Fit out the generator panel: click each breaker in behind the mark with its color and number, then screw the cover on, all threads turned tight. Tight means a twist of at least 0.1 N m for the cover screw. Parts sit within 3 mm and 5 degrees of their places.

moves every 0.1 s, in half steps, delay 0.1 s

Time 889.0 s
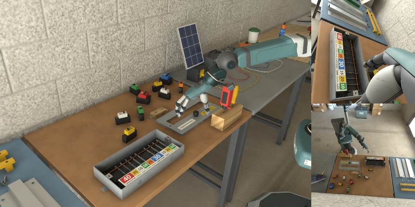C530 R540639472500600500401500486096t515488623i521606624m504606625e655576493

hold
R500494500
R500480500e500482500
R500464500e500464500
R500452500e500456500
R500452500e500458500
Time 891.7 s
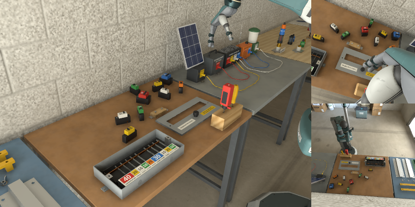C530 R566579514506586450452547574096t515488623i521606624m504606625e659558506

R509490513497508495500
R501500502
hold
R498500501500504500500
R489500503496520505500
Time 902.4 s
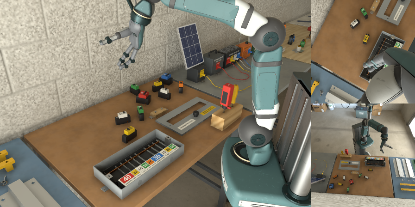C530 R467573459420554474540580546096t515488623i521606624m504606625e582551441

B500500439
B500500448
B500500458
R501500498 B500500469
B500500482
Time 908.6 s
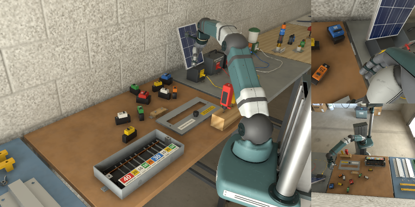C530 R554642606483594470512532594058t515511624i521583625m504583625e580580507

R424596504534496512500
R426594503533496514500
R439580502529496513500
R454560501522498511500
R473532500513498506500
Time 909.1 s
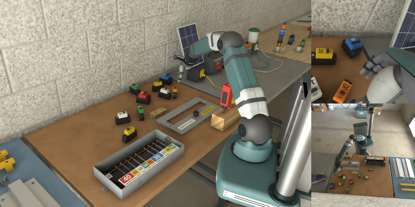C530 R535666608474597497506505600058t515511624i521583625m504583625e574578504

R490510499
hold
R500500500
R500504500
R499522502
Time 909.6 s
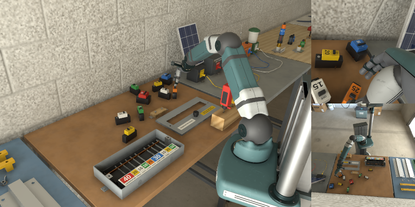C530 R532670608472596502505500600058t515511624i521583625m504583625e572579504

R499542502
R499546502
R500538500t500506500i500495500m500495500
R502522499
Ri500495500m500495500
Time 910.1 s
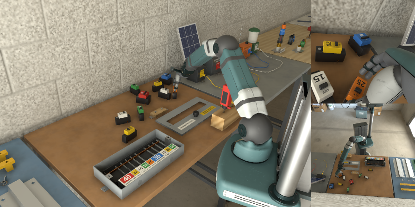C530 R532678609472596502505500600057t515511624i521583625m504583625e571583507

R500500500t500504500i500495500m500495500
Rt500502500i500498500m500499500
Rt501511498i500493499m500497499
Rt502522495i500486497m500493498
Rt502528493i499481496m500491498
R500494500t502526493m500491498
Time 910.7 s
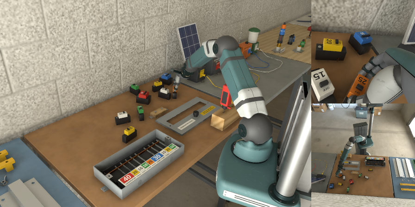C530 R532680609472596502505500600040t515520624i521575625m504576625e571584508

R500462500t502527493i499481496m500490498
R501424498i500481495
R493402488500498500500
R483404474500496500500t503528492
R461430442498490499500
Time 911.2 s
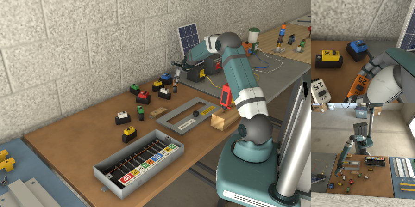C530 R532670608472596502505500600039t515520624i521574625m504574625e573578503

R439462411498484499500
R427484395500482500500
R425496390500480500500
R423500389500478500500
R421500388498478499500
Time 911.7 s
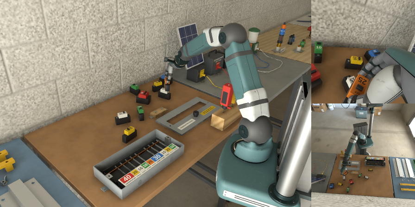C530 R517657585472596498491500600039t515520624i521574625m504574625e571566487

R421500387498478499500
R421498387500476500500
R419498386500476500500
R419500386498474499500
R419500386498474499500
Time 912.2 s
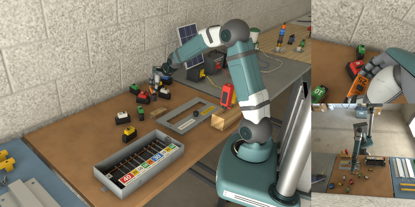C530 R497657555473596492470499596039t515520624i521574625m504574625e568560474

R419498386500474500500
R420500384499474502500
R418500383500472500500
R418500383498472499500
R420500384498474499500
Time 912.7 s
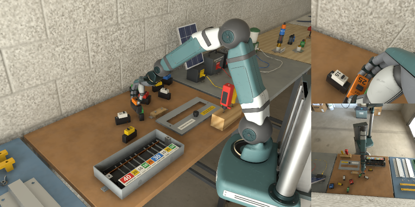C530 R477657525476596486448500585039t515520624i521574625m504574625e565558465

R418498383499472502500
R418498383499472502500
R420502384500474500500
R423508387500474500500
R436538406499480502500
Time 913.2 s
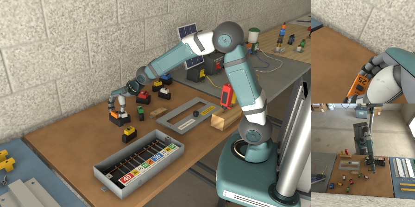C530 R457657496481596480428500570039t515520624i521574625m504574625e558559459

R454570432499486502500
R474590463
R490592484
R499570496
R501540498500500500500
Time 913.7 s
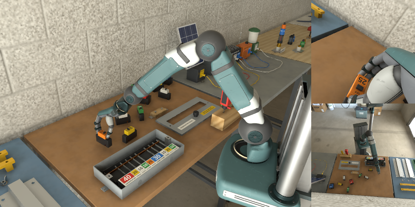C530 R447675481483596478421500561039t515520624i521574625m504574625e544567458

R500516500
hold
hold
hold
R500500500t501515497i499491498m500495499
Rt501500500i500499500m500499500
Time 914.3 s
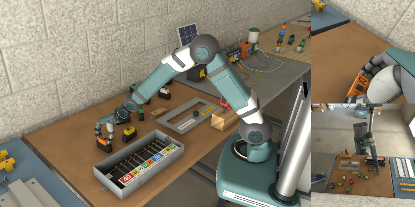C530 R447680481483596478421500561039t515520624i521574625m504574625e541569459

Rt500498500i500502500m500502500
Rt500496500i500504500m500504500
Rt500491500i500509500m500510500
Ri500508500m500508500
Rt500495500i500504500m500504500
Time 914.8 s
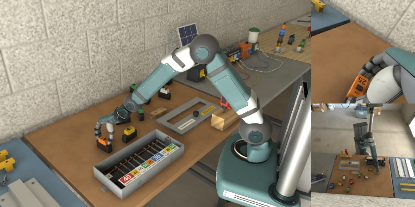C530 R447680481483596478421500561046t515516624i521577625m504578625e541569459

Rt500499500i500501500
R500484500501498498500
R500456500503494497500
R499450498513480491500t500502500i500499500m500499500
R500466494527458481500
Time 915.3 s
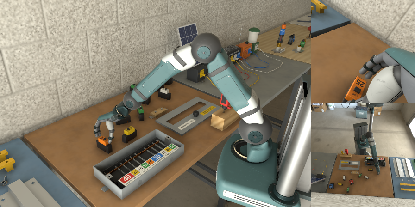C530 R447678481484596478420500560059t515510624i521583625m504584625e543567458

R498486491538438472500t500501500
R497490491541426468500
R499490489541422468500
R502492488538420470500
R503494489536416471500
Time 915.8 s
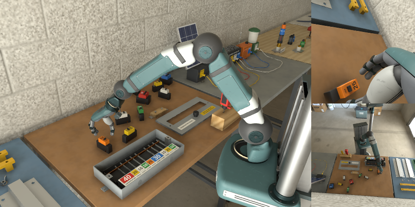C530 R448671480512599510401511508057t515511624i521583625m504583625e542568457

R503494489533414472500
R505494489531414472500
R507494490529414473500
R509494490526412475500
R511494493524412476500
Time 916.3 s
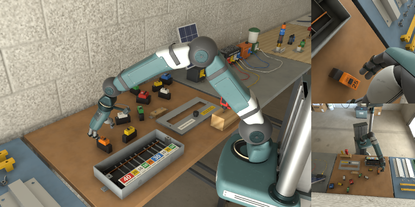C530 R449668479511585551429542444057t515511624i521583625m504583625e539570454

R509494497520410475500
R509492497518410476500
R511492497515408477500
R513490500511408478500
R511490503509408478500
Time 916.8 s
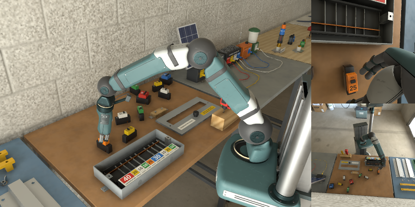C530 R450666477478575562501564423057t515511624i521583625m504583625e538571453

R509490505504410478500
R508500502501426482500
R504516501500450487500
R501520502500472494500
R500512500
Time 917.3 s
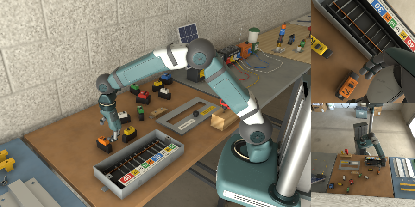C530 R452665477454579541558561447057t515511624i521583625m504583625e537572454

hold
R500500500
hold
R500516500
R501546498500502500500
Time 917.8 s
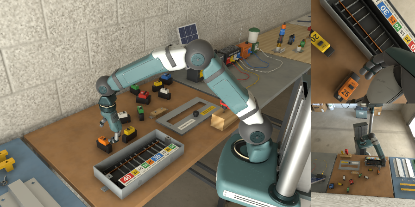C530 R452668477452580537563560451057t515511624i521583625m504583625e536572454

R499564498
R498560499500502500500
R502540501t500505500i500495500m500495500
R502518501
Ri500495500m500495500
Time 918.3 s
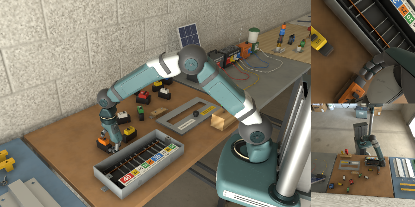C530 R452681477453580537563560450052t515513624i521580625m504580625e531577455

Rt500504500i500495500m500495500
R500498500t500504500i500495500m500495500
Rt500504500i500495500m500495500
Rt500502500i500499500m500499500
Rt500506499i500497499m500499499
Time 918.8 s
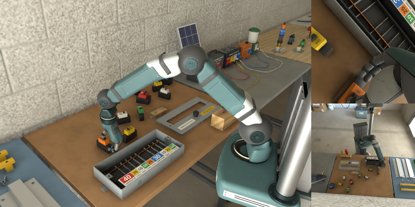C530 R452681477453580537563560450043t515516625i521574626m504575626e531577455

R497500497500514500500t500507499
R492500491500540500500t500508499i500495499m500497499
R486500485500566500500
R479500485500584500500t500506499
R474500488500592500500
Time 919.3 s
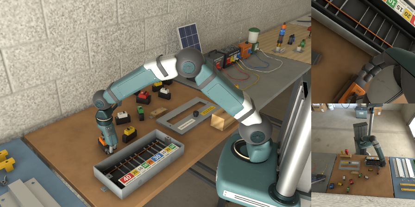C530 R450681475469580552541560432042t515518624i521574625m504575625e529579454

R473500492500594500500
R471500498500596500500
R472500502500596500500
R475500507499596502500
R476500511499596502500
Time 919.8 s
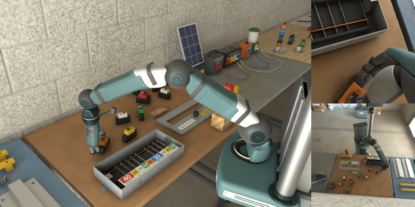C530 R445681474521580557473560425041t515518624i521574625m504575625e521590454

R478500518500596500500
R481502521500596500500
R485502523500596500500
R488500526500596500500
R493500529499594502500
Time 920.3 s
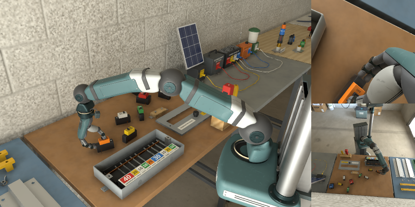C530 R441681478557580519425561475041t515518624i521574625m504574625e516600460

R500500529499594502500
R504500528500596500500
R507500525500594500500
R510500522500584500500
R512500516500566500500
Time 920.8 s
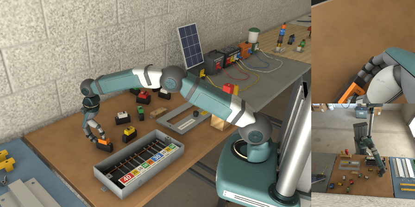C530 R441681483551580468432560542041t515518624i521573625m504574625e518599465

R507500511500544500500
hold
R502500501500504500500t500503500i500498500m500499500
Rt500501500i500501500m500501500
Rt500498500i500502500m500502500
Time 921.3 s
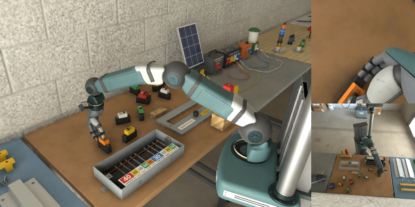C530 R442681485541580456446560559042t515517624i521574625m504574625e520596467

Rt500496500i500504500m500504500
Rt500494500i500507500m500507500
Rt500494500
Rt500497500
hold
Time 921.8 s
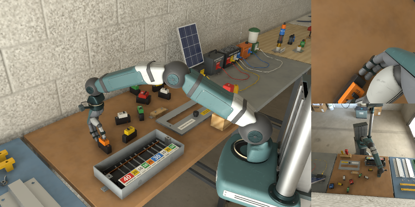C530 R442681485541580456446560559054t515512624i521581625m504581625e520596467

R500482500t500501500
R500450500
R503440497504502514500t500499500i500502500m500501500
R511456493511508534500t500499500
R521476487515512553500
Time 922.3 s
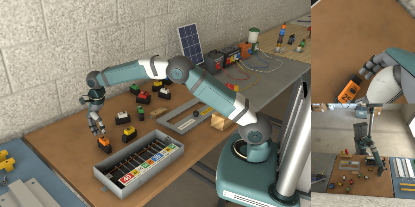C530 R442672484534584457442555561057t515511624i521583625m504583625e523590466

R525492485518512566500
R528502483518512572500
R525508485513512567500
R520508489509510553500
R512506495504504528500
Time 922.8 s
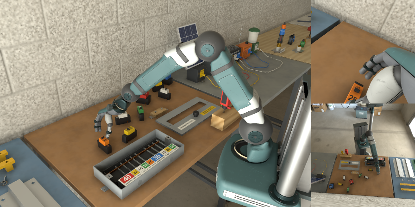C530 R446671481481593468431510572058t515510624i521583625m504583625e545566458

hold
hold
R498504499500500500500
R499518498
R501534498
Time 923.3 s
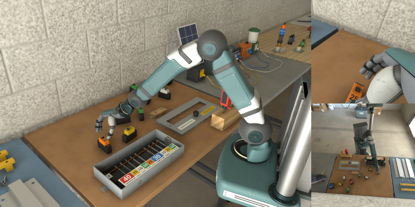C530 R447672480469590471432500573058t515510624i521583625m504583625e546565458

R500538500
R500530500t500505500i500494500m500495500
R500518500
Rt500505500m500495500
Rt500504500i500495500m500495500
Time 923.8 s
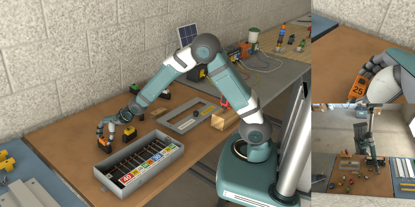C530 R447680480469590471432500573049t515514624i521578625m504579625e542568459

Rt500504500
Rt500502500i500499500m500499500
Rt501511498i499494499m500497499
Rt502522495i499487497m500494498
R500494500t502527493i499483496m500491498
R500462500
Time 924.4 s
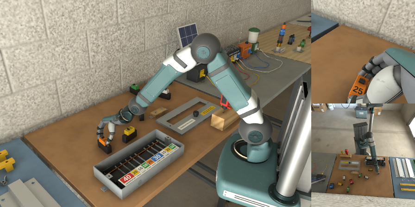C530 R447680480469590471432500573040t515520624i521574625m504575625e542569459

R504428499t502527493i500481496m501489498
R524412489
R549416475500498500500
R581436460500496500500
R606456446500496500500
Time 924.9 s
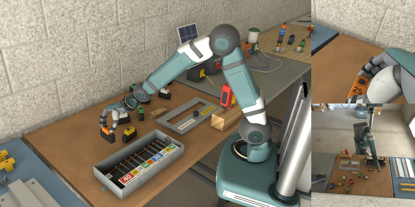C530 R454661477469590471431500573039t515520624i522573625m504574625e555560455

R617466439500494500500
R615474438499494498500
R597506448499494498500
R572540461
R538564478
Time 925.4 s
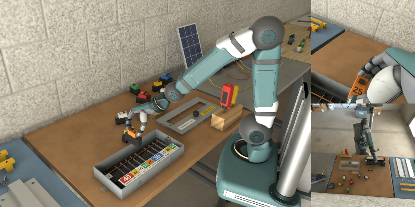C530 R481656464470590469428499570039t515519624i522573625m504574625e583551446

R512568489
R501544496501498498500
hold
R502500501500500500500
R500500500
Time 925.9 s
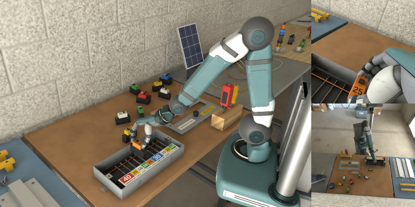C530 R486668461471590469427500569039t515519624i522573625m504574625e577552447

R498502499
R499514502
R499530504
R499536504
R499534502
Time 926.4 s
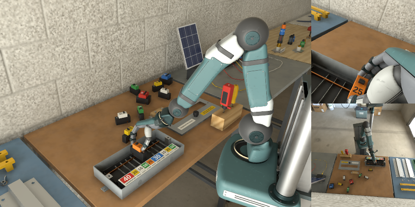C530 R486673461471590469427500569039t515519624i522573625m504574625e573553448

R502530501
R500528500
R500526500
R502532501
R500532500499500498500
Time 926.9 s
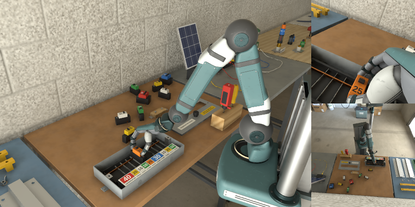C530 R485678461469590469427499569039t517519624i522573625m505573625e565555450

R500528500
R500516500
R500504500
R500496500
R500492500
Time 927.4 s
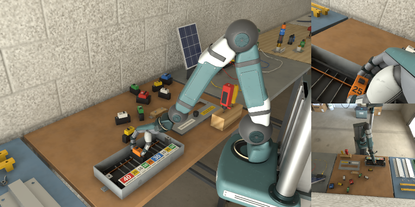C530 R485677461470590469428500569039t516519624i522573625m505573625e566555450

R500492500
R500492500
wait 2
R500496500t504541485i499475492m500487496
R500500500t503535489i499479494m500489496
Rt501512498i499493499m500496499
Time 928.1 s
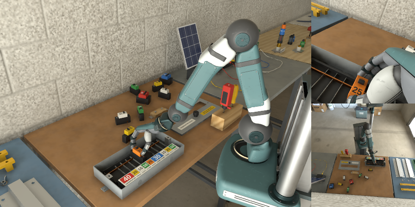C530 R485677461471590469428500569039t516519624i522572625m504573625e567555450

Rt500499500i500502500m500502500
Rt500497500i500504500m500504500
Rt500495500i500505500m500505500
Rt500492500i500509500m500508500
Rt499495500i500506500m500506500
hold
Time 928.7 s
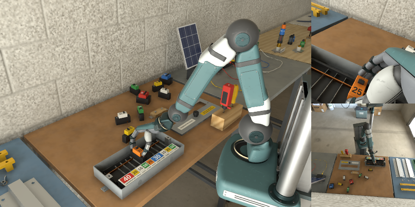C530 R485677461471590469428500569048t516514625i521577625m504578625e567555450

R500496500t500501500
R499472502503498497500t500501500
R494448507509490492500
R485458523521474477500
R472480538534454464500
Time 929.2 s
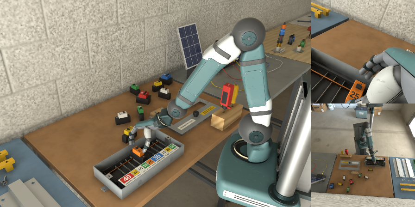C530 R485672462474592470425500567056t515511625i522582625m504583625e572553448

R465494548539438455500
R465494552537428453500
R467496553533422452500
R467498553526418454500
R469500553520414454500
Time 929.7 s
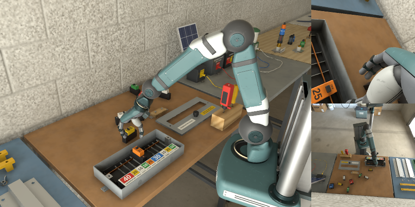C530 R479669474517599498405517525056t515511625i522582625m504583625e562557452

R472498552515414457500
R472498552508414461500
R474498551503416463500
R481500542498432472500
R489500530496450480500
